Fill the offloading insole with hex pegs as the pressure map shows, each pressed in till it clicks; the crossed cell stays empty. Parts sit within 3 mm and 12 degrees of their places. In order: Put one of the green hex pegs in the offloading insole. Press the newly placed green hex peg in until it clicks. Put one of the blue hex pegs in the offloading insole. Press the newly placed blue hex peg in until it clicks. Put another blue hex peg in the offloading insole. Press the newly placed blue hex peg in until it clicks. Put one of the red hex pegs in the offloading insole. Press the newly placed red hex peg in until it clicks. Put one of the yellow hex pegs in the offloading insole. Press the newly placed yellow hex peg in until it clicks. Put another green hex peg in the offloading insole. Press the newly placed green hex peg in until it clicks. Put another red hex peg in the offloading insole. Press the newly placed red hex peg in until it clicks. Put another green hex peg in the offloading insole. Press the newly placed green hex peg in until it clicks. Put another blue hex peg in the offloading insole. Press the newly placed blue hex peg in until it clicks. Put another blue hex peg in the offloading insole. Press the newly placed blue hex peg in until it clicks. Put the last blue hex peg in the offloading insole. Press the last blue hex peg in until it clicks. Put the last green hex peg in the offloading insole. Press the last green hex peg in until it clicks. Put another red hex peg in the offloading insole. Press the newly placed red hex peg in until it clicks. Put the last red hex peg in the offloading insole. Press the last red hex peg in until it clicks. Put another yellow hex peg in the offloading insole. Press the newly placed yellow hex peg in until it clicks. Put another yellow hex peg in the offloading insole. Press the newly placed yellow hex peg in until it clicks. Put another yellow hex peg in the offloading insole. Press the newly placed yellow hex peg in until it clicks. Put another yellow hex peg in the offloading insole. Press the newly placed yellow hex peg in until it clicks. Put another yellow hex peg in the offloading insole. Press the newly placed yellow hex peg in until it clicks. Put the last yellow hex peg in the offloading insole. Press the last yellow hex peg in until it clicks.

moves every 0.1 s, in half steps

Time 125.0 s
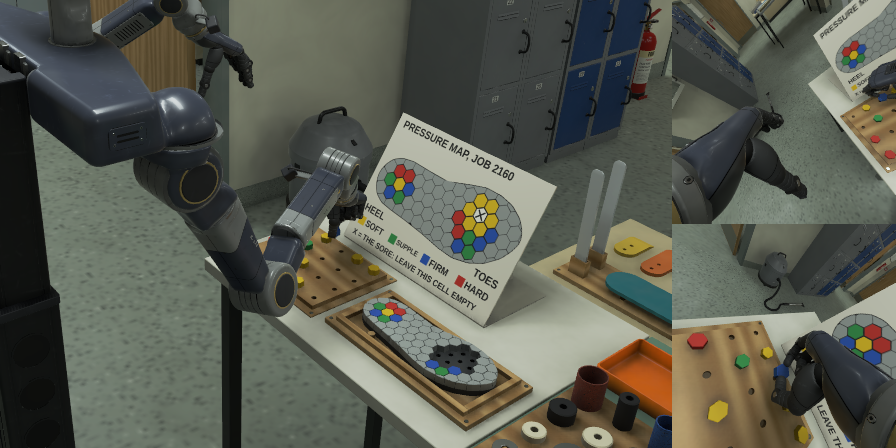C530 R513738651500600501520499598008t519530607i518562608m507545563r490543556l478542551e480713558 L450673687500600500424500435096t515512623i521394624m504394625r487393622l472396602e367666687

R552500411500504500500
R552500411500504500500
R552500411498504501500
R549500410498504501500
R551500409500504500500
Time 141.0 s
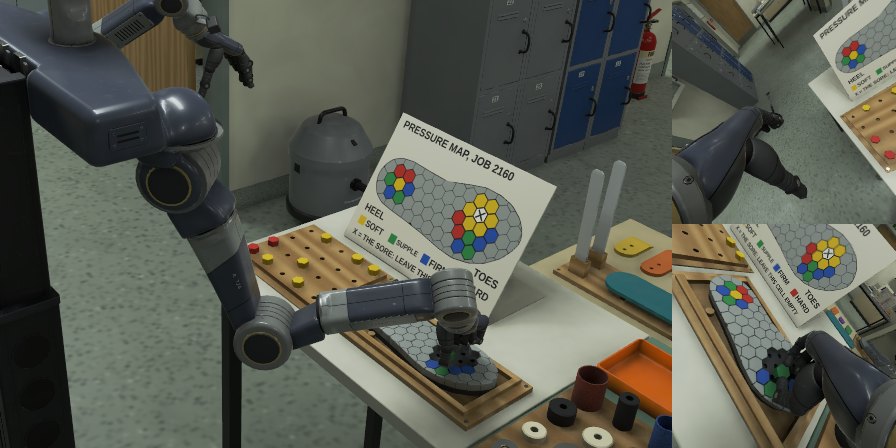C530 R562741556500600502537498593008t516530607i518562609m507545563r489543556l478542551e483715531 L450673687500600500424500435096t515512623i521394624m504394625r487393622l472396602e367666687

R497516499
R497516499
R499514498
R498510496
hold
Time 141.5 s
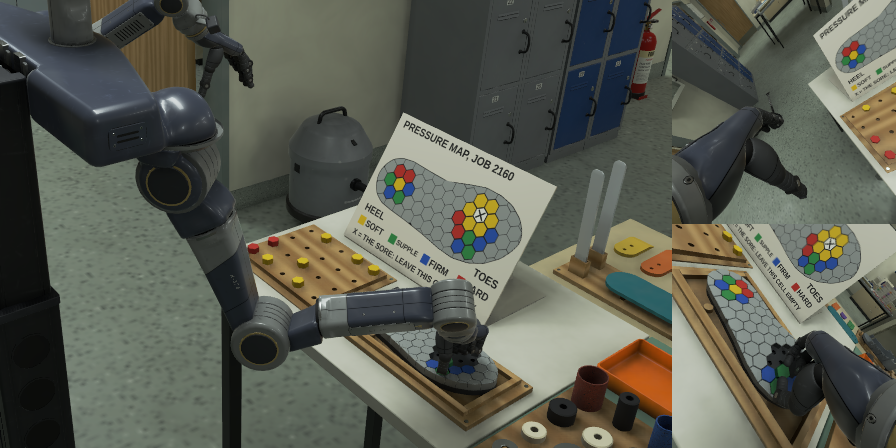C530 R561745556499600503539497592008t516530607i518562609m507545563r489543556l478542551e482715532 L450673687500600500424500435096t515512623i521394624m504394625r487393622l472396602e367666687

hold
Rt501511494
hold
Rt500508496i502489495
Rt500503499i501496499
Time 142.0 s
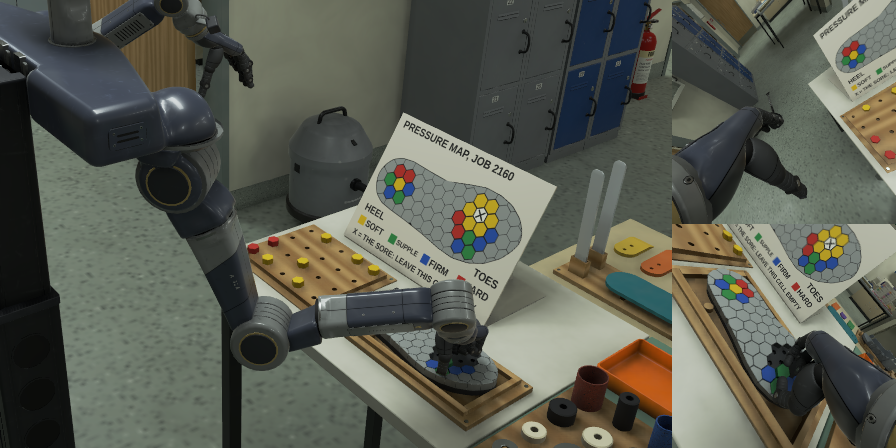C530 R561745556499600503539497592008t516530607i518562609m507545563r489543556l478542551e482716532 L450673687500600500424500435096t515512623i521394624m504394625r487393622l472396602e367666687

R499500498t500499500i500501500
R499498498t500498500i500502500
R497496499t499496501i499504500
R497488497t499495500i499505500
R495482493497500499500t500492500i499508499m500499505r500498504l501498503
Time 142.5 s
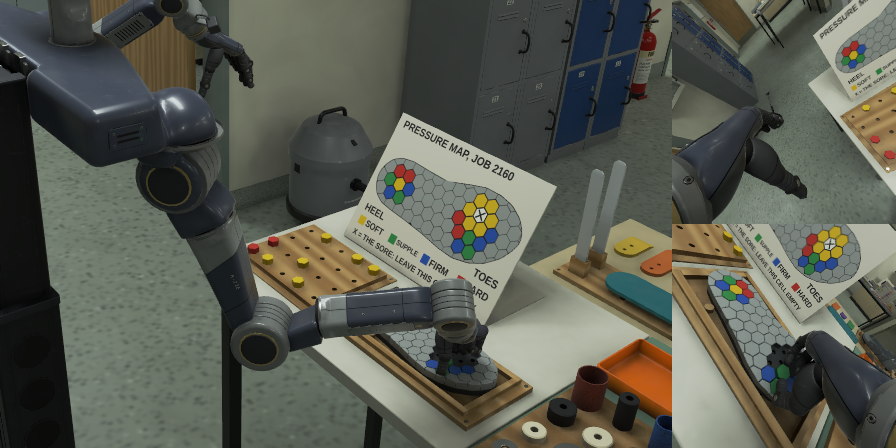C530 R561744555499600503539498592014t516526607i517566609m507545563r489543556l478542551e482715531 L450673687500600500424500435096t515512623i521394624m504394625r487393622l472396602e367666687

R492486482497500497500t500495499m500500506r500499503l500499503
R488494471497500499500t501498499m500500506r500498507l501498505
R491504473497500499500m499500506r500500504l500499503
R494512485497500499500r500500504
R497518493m500499504r500500502l500500502
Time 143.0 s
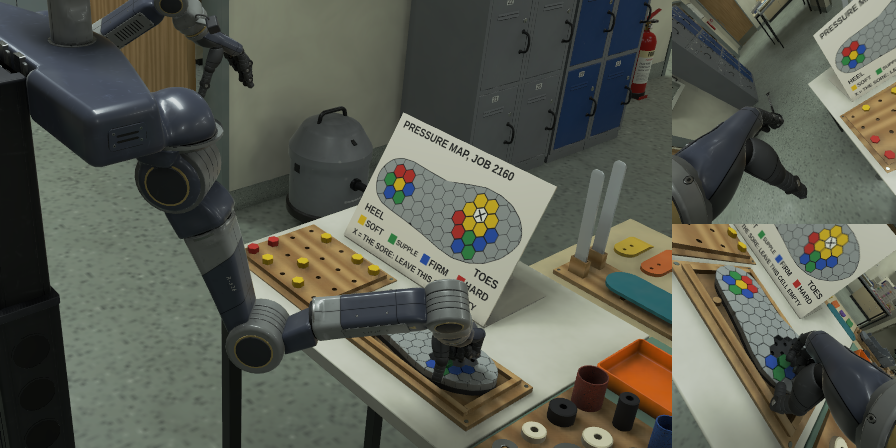C530 R559744550500600500539499592021t516522606i517572608m506544572r490541563l478540556e481716531 L450673687500600500424500435096t515512623i521394624m504394625r487393622l472396602e367666687

R498524496r500500502
R497528499i500500501r500500502
R497530497l501500502
R498526496r500499501
Ri499501504
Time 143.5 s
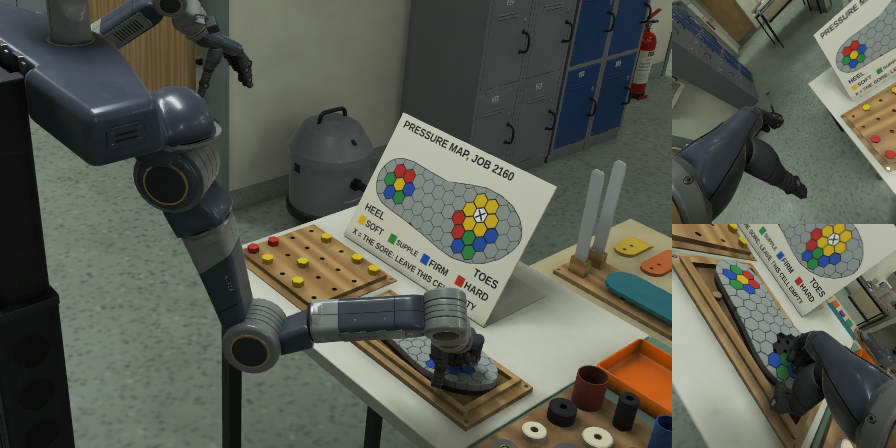C530 R560747550501600501539498592020t517522606i517571604m506543574r490541566l479539559e480716531 L450673687500600500424500435096t515512623i521394624m504394625r487393622l472396602e367666687

Ri499501505
hold
R496516495i499502506
R496498495i499503506
R494478496i499503506
R490476506i499503504
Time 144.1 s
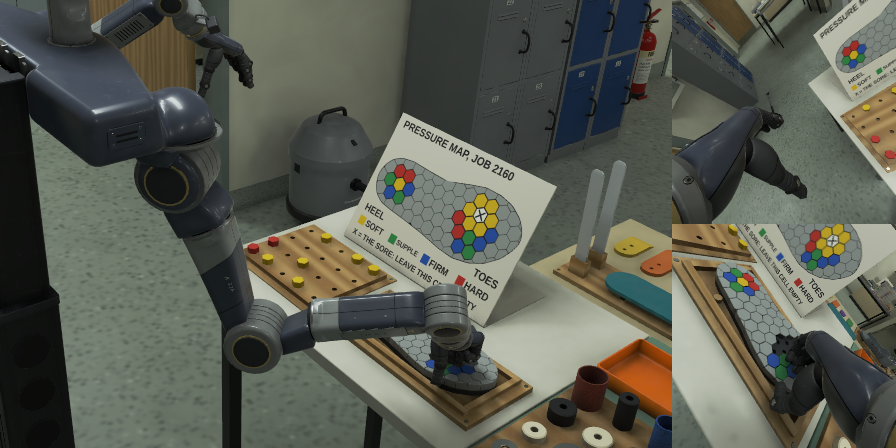C530 R559744550500600501539499592021t517522606i516573610m506543574r490540566l479540559e480716531 L450674687500600500424500435096t515512623i521394624m504394625r487393622l472396602e367666687

R480478519498498501500i500500499
R462482538i500499497
R447484555500496500500i501498497
R438490565500496500500
R433496572500496500500
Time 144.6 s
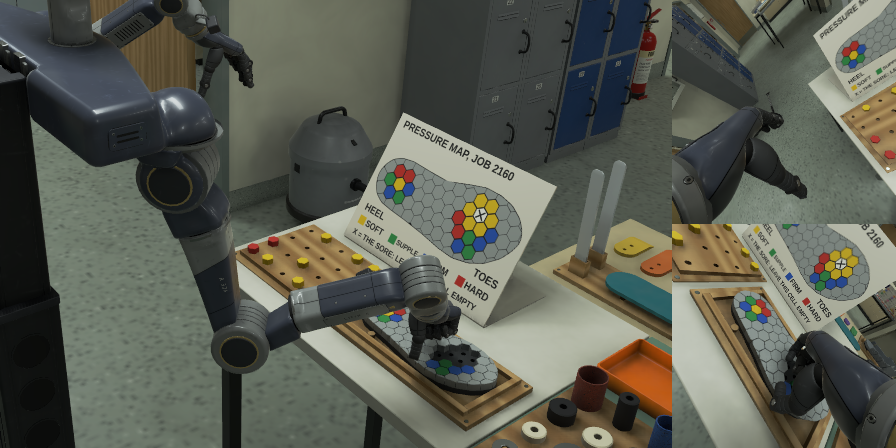C530 R548740562500600500537500593021t517522606i517572608m506543574r490540566l479540559e472719534 L450673687500600500424500435096t515512623i521394624m504394625r487393622l472396602e367666687

R429500578500494500500
R429500578500494500500
R428500576503494501500
R429500573503494501500
R430500575500494500500
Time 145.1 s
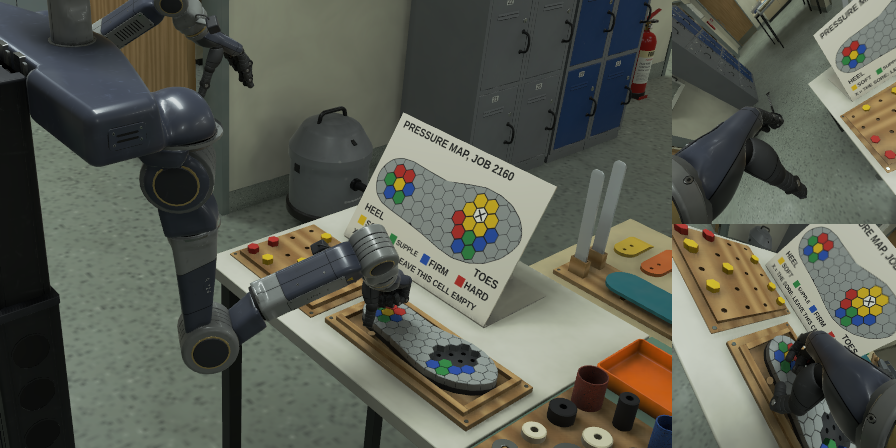C530 R529740584500600500532500595021t517522606i517572608m506543574r490540566l479540559e459722536 L450673687500600500424500435096t515512623i521394624m504394625r487393622l472396602e367666687

R430500575500496500500
R430498575500496500500
R430498575500494500500
R428500576503494501500
R430500575503496501500
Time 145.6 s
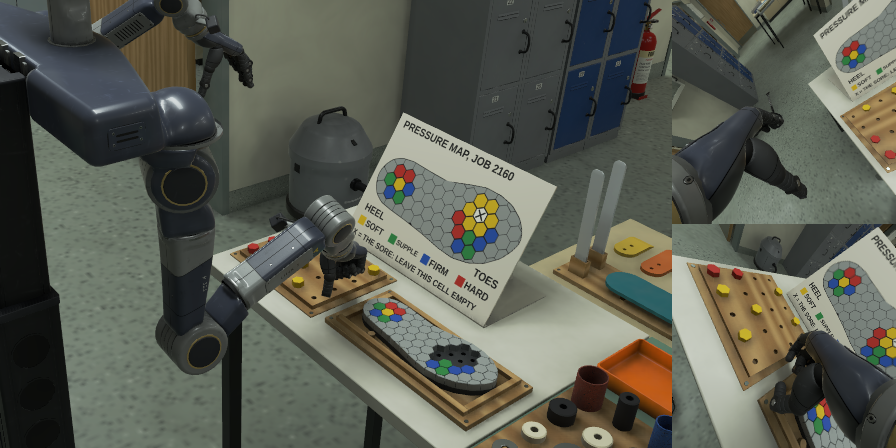C530 R509740606500600500527500596021t517522606i517572608m506543574r490540566l479540559e453723535 L450673687500600500424500435096t515512623i521394624m504394625r487393622l472396602e367666687

R429500573500496500500
R429500573500494500500
R430498575502494499500
R430498575502494499500
R430500575
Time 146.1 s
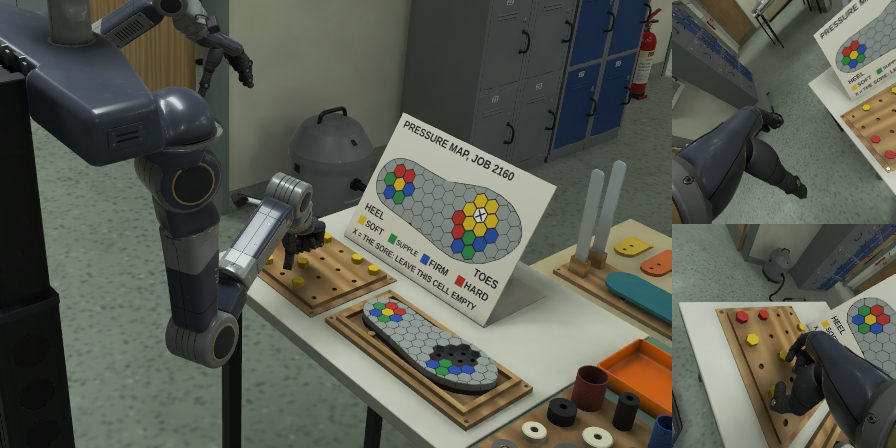C530 R489740628500600499522501598021t517522606i517572608m506543574r490540566l479540559e458722538 L450673687500600500424500435096t515512623i521394624m504394625r487393622l472396602e367666687

R431500573503496501500
R435508567503494501500e537492536
R443518561500494500500e532490534
R455522547e519492529
R465520534503498501500
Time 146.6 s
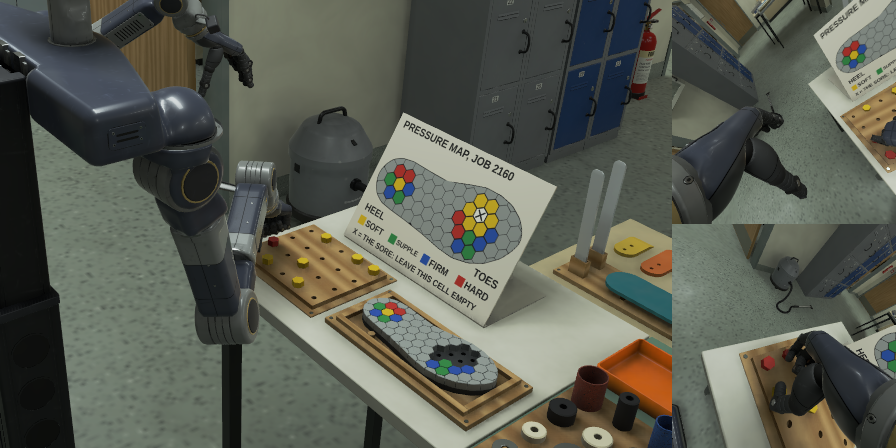C530 R473743646500600499518501598021t517522606i517572608m506543574r490540566l479540559e467720548 L450673687500600500424500435096t515512623i521394624m504394625r487393622l472396602e367666687

R478516520
R489512509
R494508502
R499502498
hold
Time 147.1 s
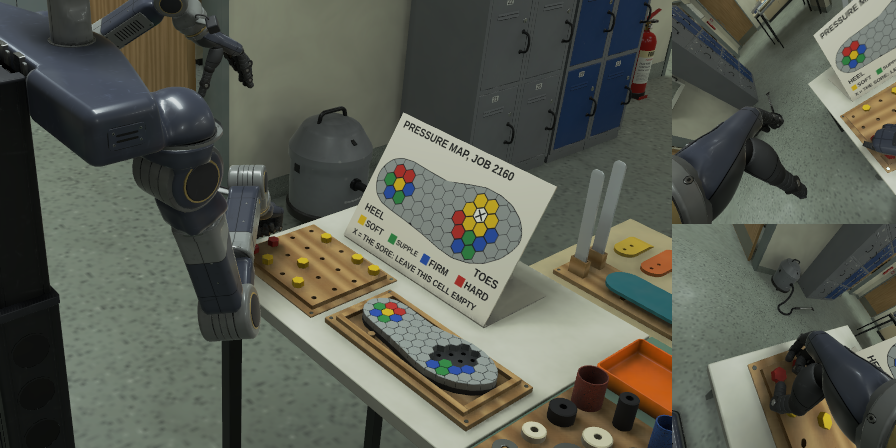C530 R469747650500600500518500598021t517522606i517572608m506543574r490540566l479540559e467720550 L450673687500600500424500435096t515512623i521394624m504394625r487393622l472396602e367666687

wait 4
R500498496
hold
hold
R501500497
hold
R501504497t500505500i500495499
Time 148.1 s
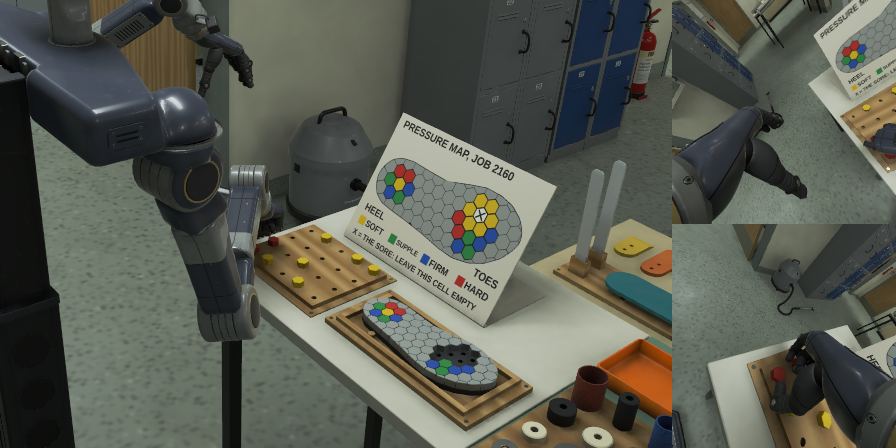C530 R470747649500600500518500598021t517522606i517572608m506543574r490540566l479540559e467720549 L450673687500600500424500435096t515512623i521394624m504394625r487393622l472396602e367666687

R498514496
R498514496500502500500i501495500
R499506498t501502500i501495500
Ri501495500
Rt500502500i500495500
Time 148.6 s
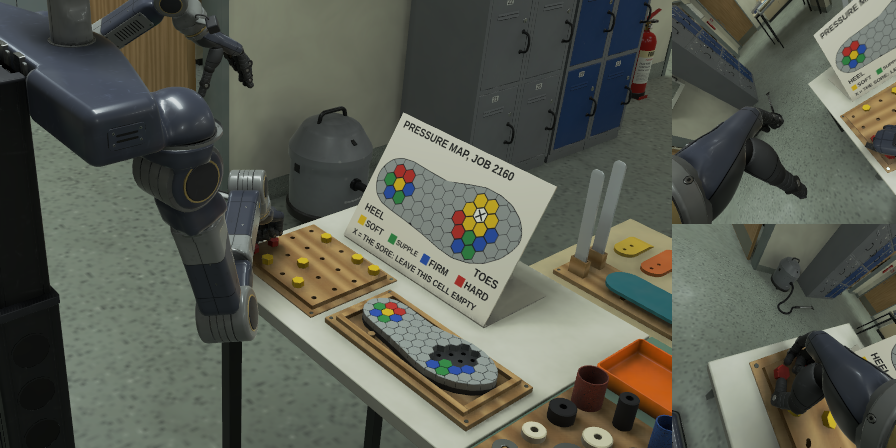C530 R469749649499600500519500598011t517527606i518564608m506543574r490540566l479540559e466720549 L450673687500600500424500435096t515512623i521394624m504394625r487393622l472396602e367666687

Rt500503500i500495500
Rt500504500i500495500
Rt500502499i500498499
Rt500506497i501494496m500500497r500500498l500500498
Rt501510495i502490494r500500497
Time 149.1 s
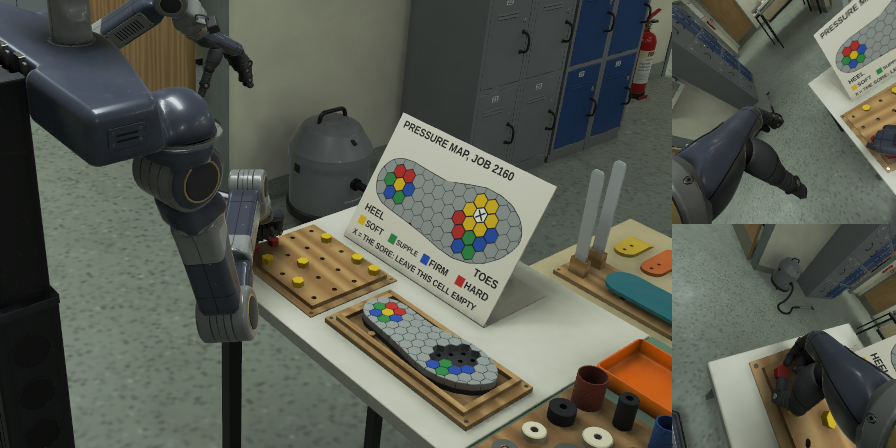C530 R469749649500600500519500598008t518529607i518562608m507543573r490540565l479540558e466720549 L450673687500600500424500435096t515512623i521394624m504394625r487393622l472396602e367666687

Rt501510495i502489493m500500497l501500497
Rm500500497r500500497
Rm500500497r500500497l501501498
Rm500500497l500500498
R499494498m500500497r500500497l500500498
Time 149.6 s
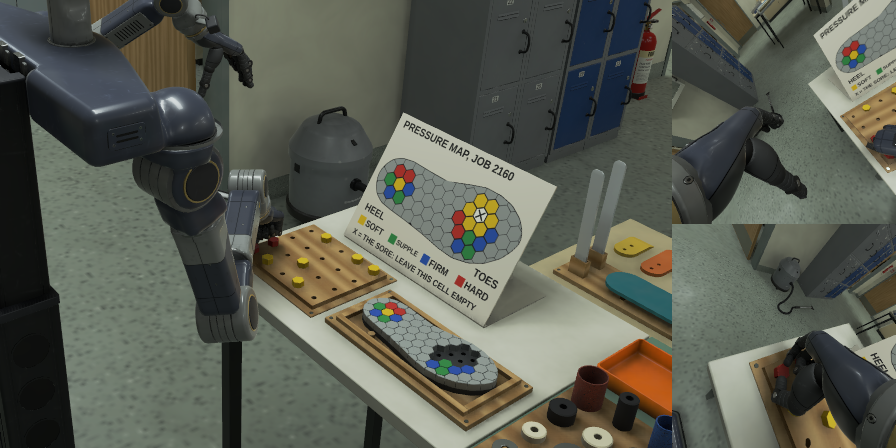C530 R469749649500600500519500598008t518530607i518562608m507543568r490540561l479540555e466720549 L450673687500600500424500435096t515512623i521394624m504394625r487393622l472396602e367666687

R499486498
R499474498m500500497r500501497l500501498
R501464497
R505466491
R515474483t499510495m500501498r500501498l500501498
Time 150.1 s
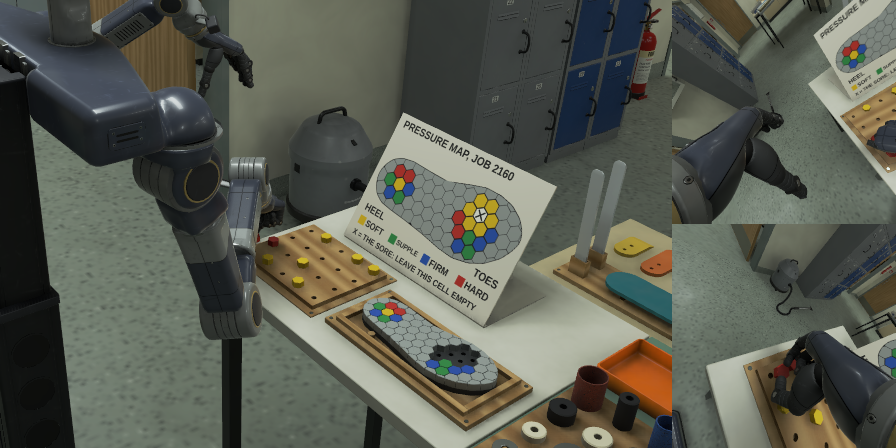C530 R470742649500600500519500598008t519530607i518562608m507544565r490541558l478541552e468719550 L450673687500600500424500435096t515512623i521394624m504394625r487393622l472396602e367666687

R530478468500502500500
R544480451
R559486438500504500500m500501499r500502499
R567494428499504498500
R574498423499504498500
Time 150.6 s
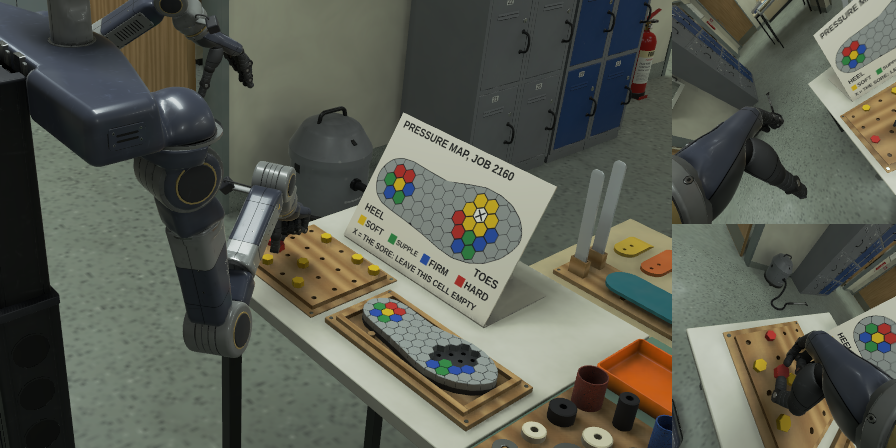C530 R485738633500600500521500598009t518530607i518562608m507545563r490543555l478542551e463721542 L450673687500600500424500435096t515512623i521394624m504394625r487393622l472396602e367666687

R576500423500504500500
R576500423500504500500
R575500421499504498500
R575498421499504498500
R576500423500506500500
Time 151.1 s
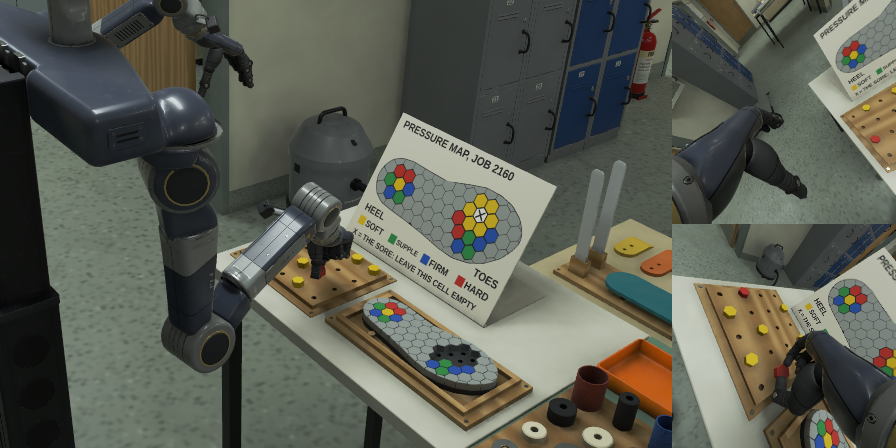C530 R507738612501600501526499597009t518530607i518562608m507545562r490543555l478542551e456723536 L450673687500600500424500435096t515512623i521394624m504394625r487393622l472396602e367666687

R576500423
R574500423500504500500
R576498423499506498500
R576498423
R574500423500504500500
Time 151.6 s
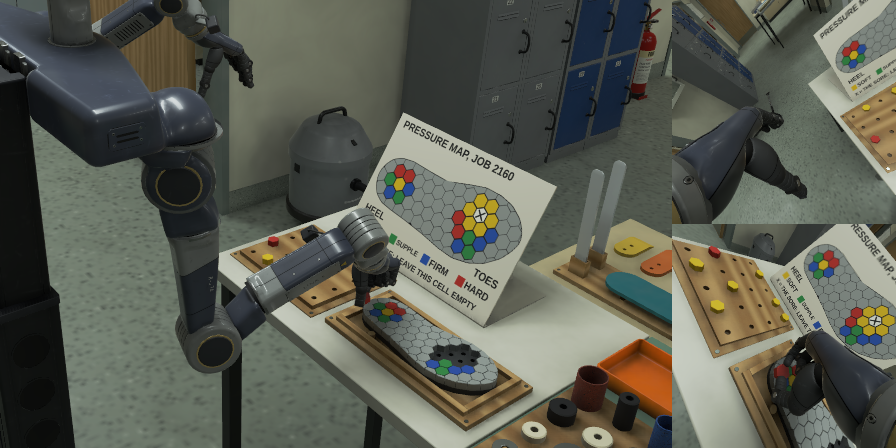C530 R528738590501600501530499596009t518530607i518562608m507545562r490543555l478542551e460722536 L450673687500600500424500435096t515512623i521394624m504394625r487393622l472396602e367666687

R574500423502506499500
R576500423
R576498423499504498500e553488486
R571500427499506498500
R565504432
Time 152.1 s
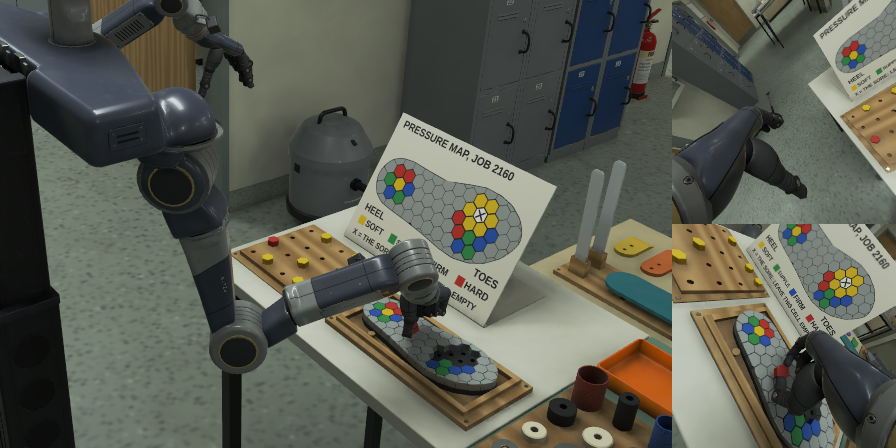C530 R549738570502600502534498594009t518530607i518562608m507545562r490543555l478542551e472720534 L450673687500600500424500435096t515512623i521394624m504394625r487393622l472396602e367666687

R554506443500502500500
R542506454500504500500
R528506469
R516504482
R507502491
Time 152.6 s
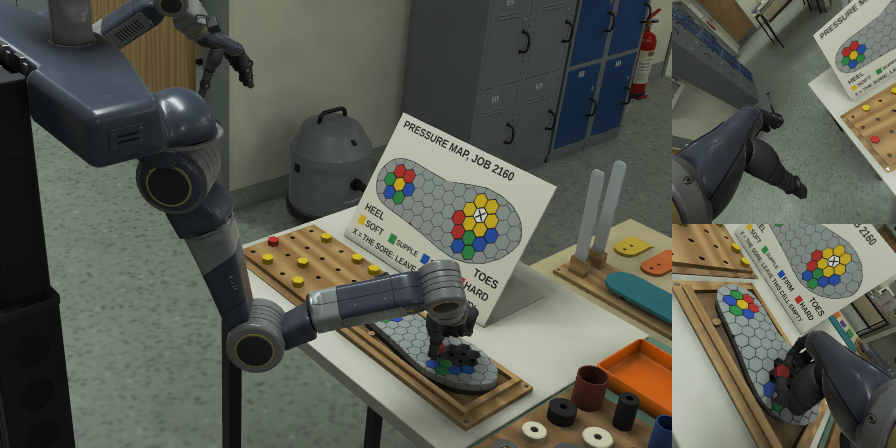C530 R558740560502600502535498593009t518530607i518562608m507545562r490543555l478542551e480717532 L450673687500600500424500435096t515512623i521394624m504394625r487393622l472396602e367666687

hold
hold
Rt498510494i502488494
hold
hold
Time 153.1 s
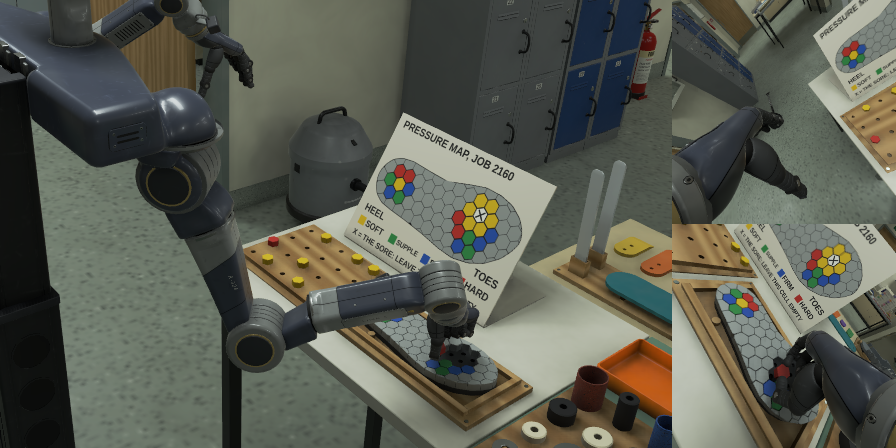C530 R558740560502600502536498593009t517530607i518562609m507545562r490543555l478542551e480717531 L450673687500600500424500435096t515512623i521394624m504394625r487393622l472396602e367666687

hold
R496500502
hold
hold
hold
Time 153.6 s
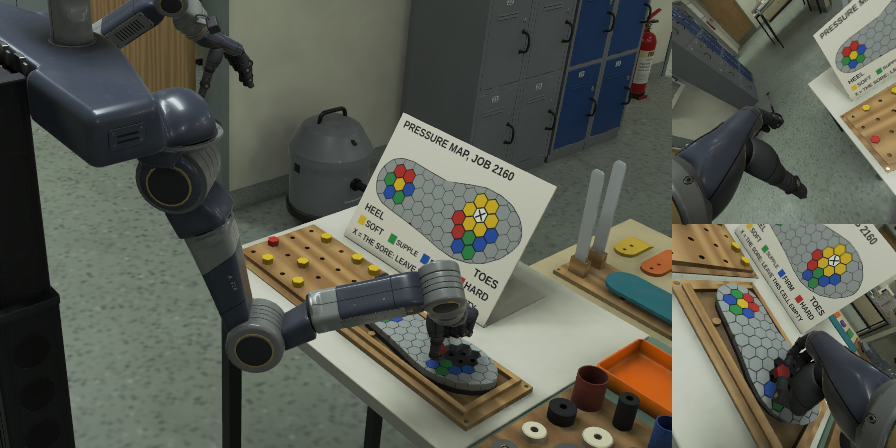C530 R558740560502600502536498593009t517530607i518562609m507545562r490543555l478542551e480717532 L450673687500600500424500435096t515512623i521394624m504394625r487393622l472396602e367666687

R499506498500504500500
R497514497501508502500
R497516497
R499516498
R499512498
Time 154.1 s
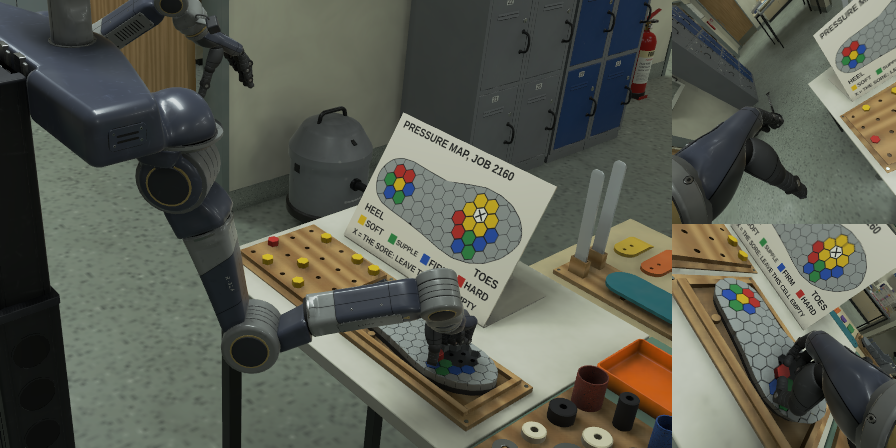C530 R558744560501600502539498592009t516530607i518562609m507545562r490543555l478542551e478717532 L450673687500600500424500435096t515512623i521394624m504394625r487393622l472396602e367666687

R497508499
R497506499
hold
hold
R499502498t501507497i502491495
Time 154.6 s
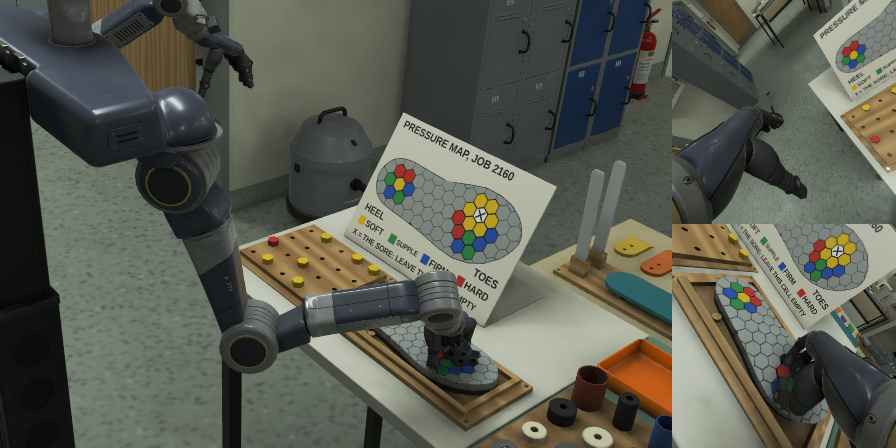C530 R558745560501600502539498592009t516530606i518562609m507545562r490543555l478542551e478718532 L450673687500600500424500435096t515512623i521394624m504394625r487393622l472396602e367666687

R499500498t500502499i501497499
Rt500499500i500501500
R497496499t499497500i499502500
R497488497t499496500i499504500
R497484493t499495500i499505500
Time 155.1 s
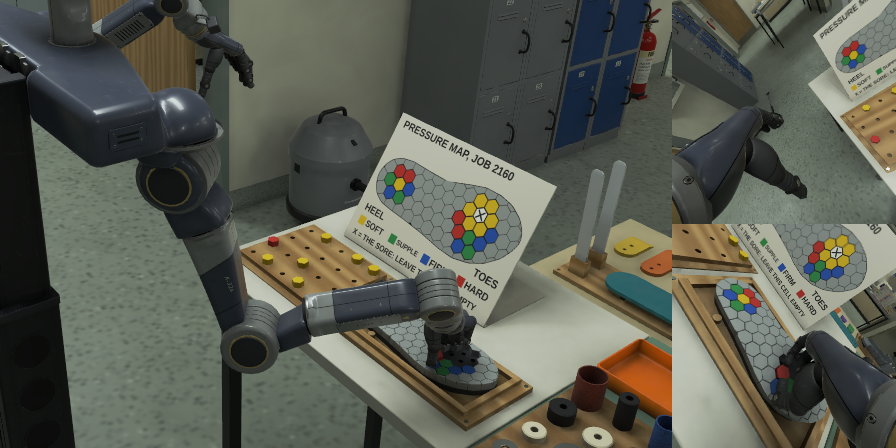C530 R557744560501600502539498592013t516527606i517566609m507545562r490543555l478542551e478718532 L450673687500600500424500435096t515512623i521394624m504394625r487393622l472396602e367666687

R494486481498502501500t500494500i499508499m500499505r500498504l500498504
R490494472m500498507l500499503
R492504475498500501500t501498500i500503499m500498507r500498507l501498506
R494512485m500500506r500500504
R497518493499500503500m500500505r500500502l500500503
